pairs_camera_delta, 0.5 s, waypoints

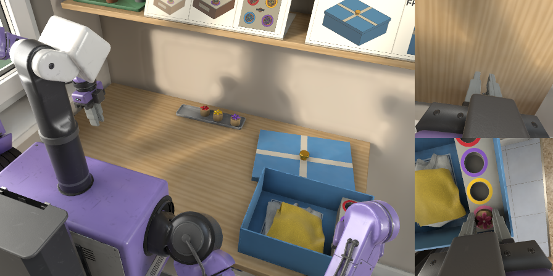R 328 271 861, 11 54 83, 93 24 -28, 34. L -359 -59 1204, 8 78 62, -36 60 -71, 16. Base. Camera 841, 1 -77 -64

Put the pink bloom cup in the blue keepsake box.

R: position x=+0 y=+10 z=+9 rotation rx=-0.3 ry=-0.3 rz=+0.3 grip=-10 | L: position x=+1 y=+0 z=+0 rotation rx=+0.0 ry=+0.0 rz=+0.0 | base forward=+0 left=+0 turn_left=+0.0
